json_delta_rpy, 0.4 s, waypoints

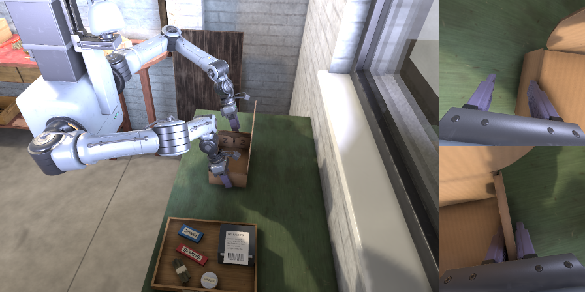R 523 23 22, 39 -12 -91, -5 -99 11, 18. L 531 318 71, 33 -33 -88, -4 -94 34, 58. Base. Camera 586 -842 1000, -9 74 -67, 99 12 0

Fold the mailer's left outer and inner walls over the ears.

{"right": {"position": {"x": -0.6, "y": -1.0, "z": -8.3}, "rotation": {"roll": -1.0, "pitch": -2.4, "yaw": 0.6}, "grip": 0.17}, "left": {"position": {"x": 0.5, "y": 2.3, "z": 32.8}, "rotation": {"roll": -0.3, "pitch": -3.1, "yaw": 1.1}}, "base": {"forward": -0.1, "left": 0.1, "turn_left": 0.0}}
